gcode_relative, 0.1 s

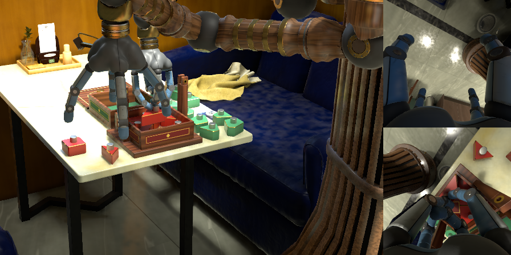R 482 -373 155, -5 25 -97, 19 -95 -25, 0, tips 0 11 160, 17 0 177, 0 -25 113, -20 0 179. L 651 183 358, 0 0 -100, 0 -100 0, 195, tips 0 110 179, 110 0 179, 0 -110 179, -110 0 179. Base. Camera 773 1525 895, -20 -90 -39, -98 20 2

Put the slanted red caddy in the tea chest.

T1 G91 G1 X-2.2 Y-1.4 Z-3.1 A0.1 B0.1 C-0.7 S0.0
T2 G91 G1 X0.5 Y0.3 Z-0.4
